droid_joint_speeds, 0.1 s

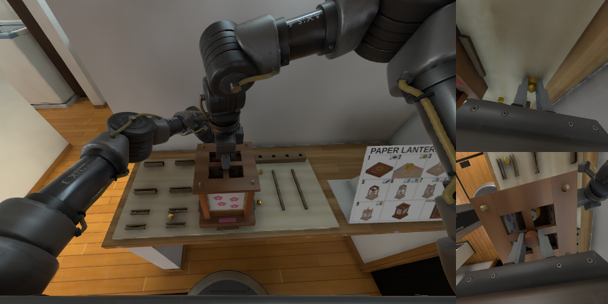R joints 119 -1 -106 104 -68 25 103, 440 1 277, 0 0 -100, 100 5 0, 25. L joints 79 2 -110 45 -45 23 56, 647 -9 30, 2 -47 -88, 100 5 0, 17. Torso joints 698. Base. Head 0 48. Camera 129 -8 657, 67 0 -74, 0 -100 -1

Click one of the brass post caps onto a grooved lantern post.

[0.00, 0.01, 0.00, 0.01, 0.01, -0.01, -0.04, 0.64, 0.00, 0.00, 0.00, 0.00, 0.00, 0.00, 0.00, 1.00, 0.000, 0.000, 0.000, 0.00, 0.00, 0.00]
